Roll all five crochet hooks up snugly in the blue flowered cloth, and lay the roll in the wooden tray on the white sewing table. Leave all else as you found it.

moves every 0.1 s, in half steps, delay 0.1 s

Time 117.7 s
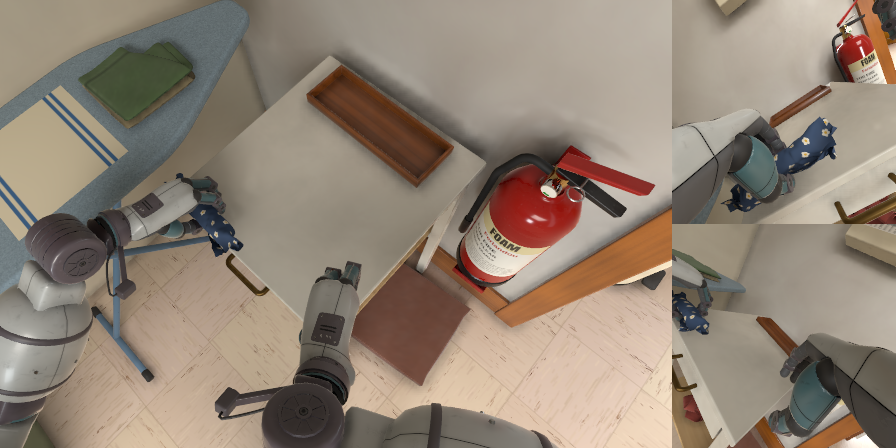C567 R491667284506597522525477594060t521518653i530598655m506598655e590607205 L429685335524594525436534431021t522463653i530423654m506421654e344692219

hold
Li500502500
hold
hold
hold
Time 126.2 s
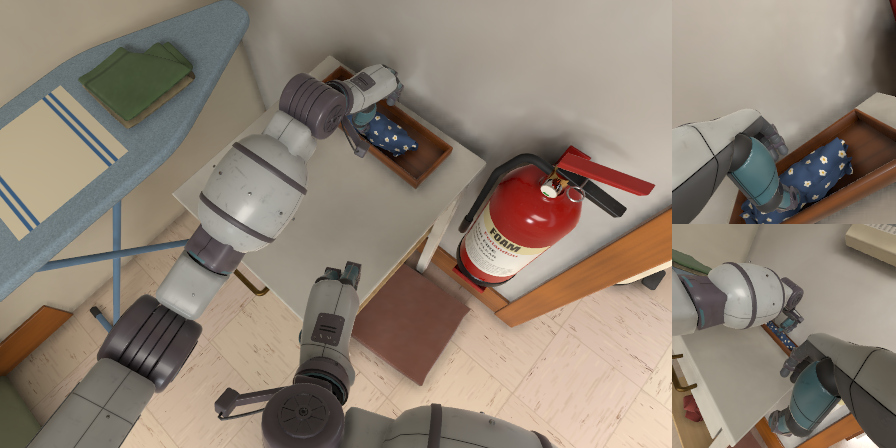C567 R491667284506597522525477594060t521518653i530598655m506598655e590607205 L513684392509596527434526430057t522483653i530405654m506405655e422662272

L477434479498500498500
L456436458497502496500
L435456438495504495500
L423476426493506495500
L418484423491506495500
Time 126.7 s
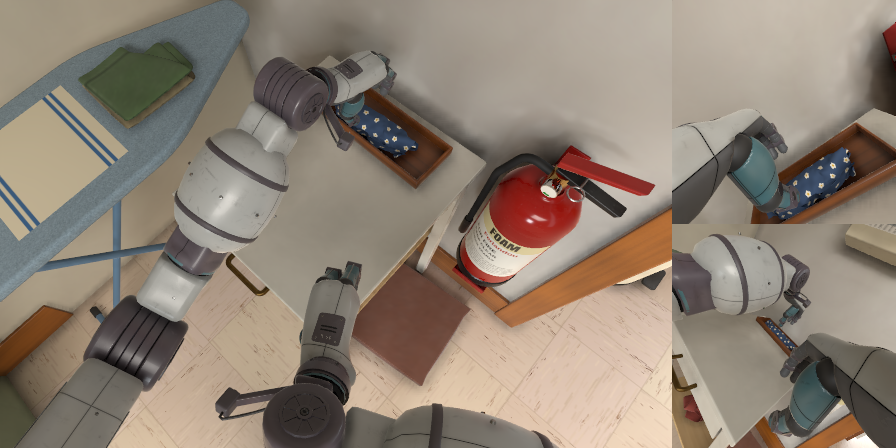C567 R491667284505597522525478594060t521518653i530598655m506598655e590607205 L506670384511596526434527430060t522482653i530402654m506402655e414665272

L420486422491506493500
L420486422491506493500
L430488433493504495500
L446490449494504497500
L470496470
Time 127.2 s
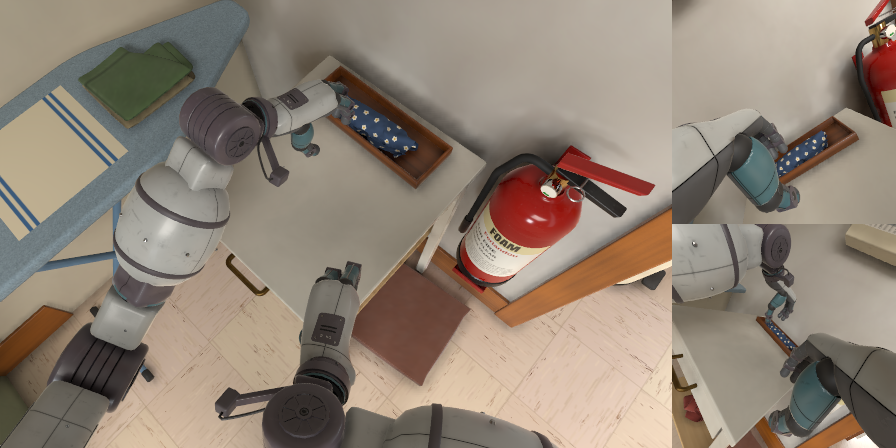C567 R491667284505597522525477594060t521518653i530598655m506598655e590607205 L487666366517596521432527432060t522482653i530402654m506402655e394676263

L486498488
hold
L500502500
hold
hold
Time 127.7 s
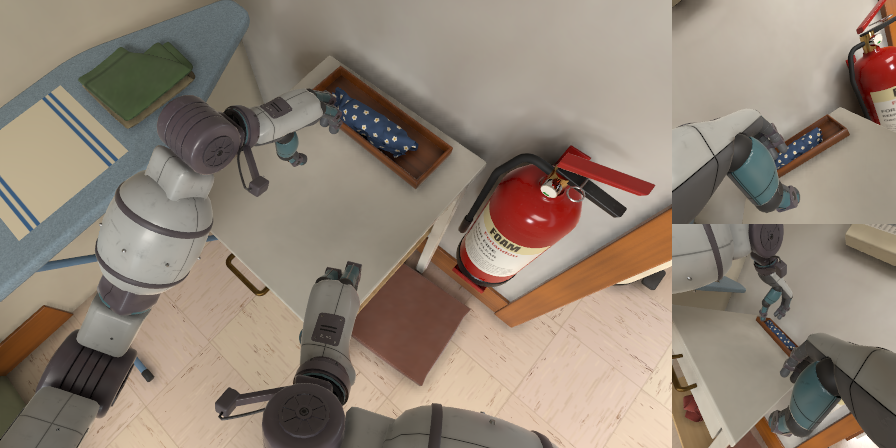C567 R491667284505597522525477594060t521518653i530598655m506598655e590607205 L483665361518597519431526432060t522482653i530402654m506402655e390678262

hold
hold
hold
hold
hold
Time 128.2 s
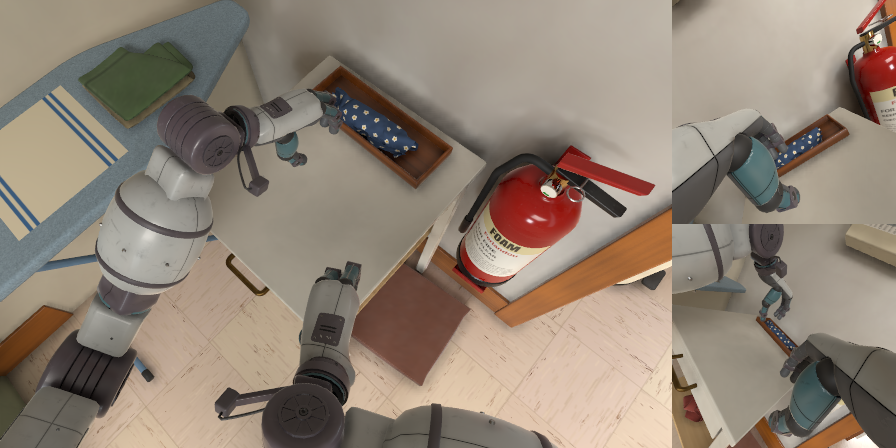C567 R491667284506597522525477594060t521518653i530598655m506598655e590607205 L483665361518597518431526432060t522482653i530402654m506402655e390678262

hold
hold
hold
hold
hold
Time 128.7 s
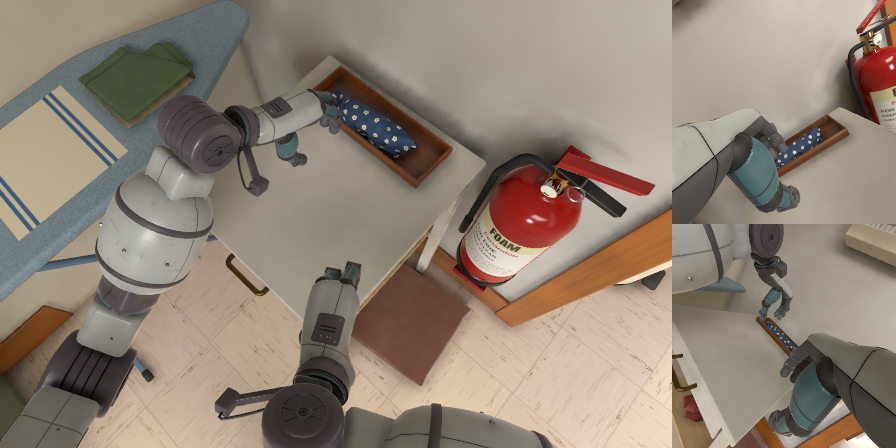C567 R491667284506597522525477594060t521518653i530598655m506598655e590607205 L483665361518597518431526432060t522482653i530402654m506402655e390678262

done
